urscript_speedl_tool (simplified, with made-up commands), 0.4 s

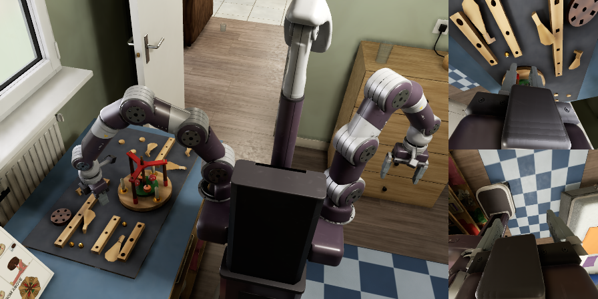R 632 860 910, 0 100 0, 98 0 -21, 94. L -380 1010 901, 5 99 15, -69 -8 72, 29. Base. Camera 1166, 3 65 76, 100 -5 0

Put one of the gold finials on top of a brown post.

right: speedl(in_tool([-0.001, 0.000, 0.000, 0.00, 0.00, 0.00]), a=5)
right: rq_move(0)
left: speedl(in_tool([0.220, -0.056, 0.124, 0.20, 0.22, 0.76]), a=5)
left: rq_move(178)
set_base([0.000, 0.000, 0.000])
